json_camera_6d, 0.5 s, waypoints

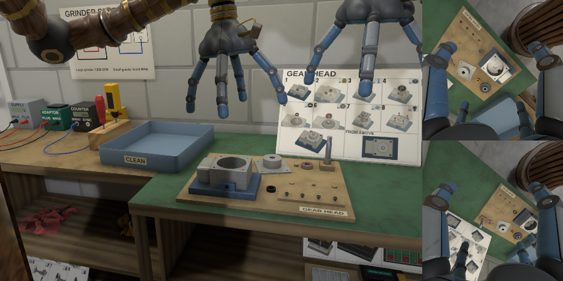R 316 -127 623, 3 94 33, -91 -11 41, 195, tips 0 -110 179, 109 0 179, 0 109 179, -109 0 179. L 54 -90 710, 14 96 24, -28 27 -92, 195, tips 0 110 179, 110 0 179, 0 -110 179, -110 0 179. Base. Camera 1251, -4 -94 -33
{"right": {"position": [0.316, -0.127, 0.623], "rotation": [-0.419, 0.314, -0.852, -0.908, -0.109, 0.406], "gripper": 0.195, "thumb": [0.000, -0.110, 0.179], "index": [0.109, 0.000, 0.179], "middle": [0.000, 0.109, 0.179], "ring": [-0.109, 0.000, 0.179]}, "left": {"position": [0.054, -0.090, 0.710], "rotation": [0.951, -0.060, -0.303, -0.276, 0.272, -0.922], "gripper": 0.195, "thumb": [0.000, 0.110, 0.179], "index": [0.110, 0.000, 0.179], "middle": [0.000, -0.110, 0.179], "ring": [-0.110, 0.000, 0.179]}, "base": [0.000, 0.000, 0.000]}

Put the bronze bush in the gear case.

{"right": {"position": [0.316, -0.127, 0.623], "rotation": [-0.419, 0.314, -0.852, -0.907, -0.108, 0.406], "gripper": 0.195, "thumb": [0.000, -0.110, 0.179], "index": [0.109, 0.000, 0.179], "middle": [0.000, 0.109, 0.179], "ring": [-0.109, 0.000, 0.179]}, "left": {"position": [-0.003, -0.050, 0.701], "rotation": [0.921, 0.097, -0.376, -0.388, 0.168, -0.906], "gripper": 0.195, "thumb": [0.000, 0.110, 0.179], "index": [0.110, 0.000, 0.179], "middle": [0.000, -0.110, 0.179], "ring": [-0.110, 0.000, 0.179]}, "base": [0.000, 0.000, 0.000]}
